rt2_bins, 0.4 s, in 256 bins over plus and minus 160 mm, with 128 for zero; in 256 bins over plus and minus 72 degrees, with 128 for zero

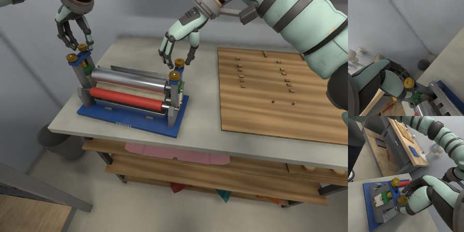R 582 -13 177, 4 5 -100, -29 96 3, 30, tips 13 18 104, 18 61 105, 3 61 105. L 662 255 177, 1 1 -100, -24 -97 -1, 31, tips 13 -18 104, 18 -61 105, 3 -61 106. Base. Head 0 34. Camera 234 0 402, 62 0 -78, 0 -100 0

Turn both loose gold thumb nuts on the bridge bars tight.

0 128 128 128 128 128 128 168 128 130 128 128 126 128 128 126 128 127 128 128 128 128 128 166 128 127 128 128 130 128 128 131 128 128 128 128 128 128
